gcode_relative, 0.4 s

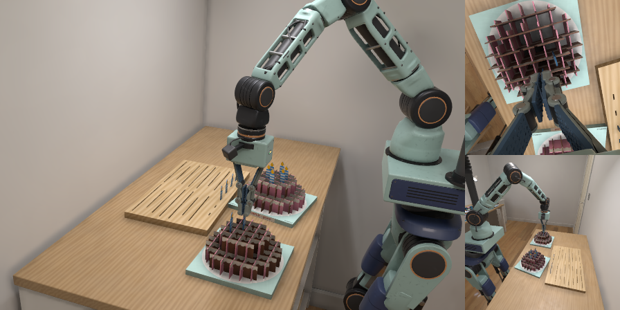R 423 332 143, 0 0 -100, 100 -8 0, 1. Base. Camera 212 1281 669, 24 -90 -37, -96 -28 6

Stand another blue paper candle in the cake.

G91 G1 X0.1 Y0.1 Z-2.8 A0.0 B0.0 C0.0 S0.0
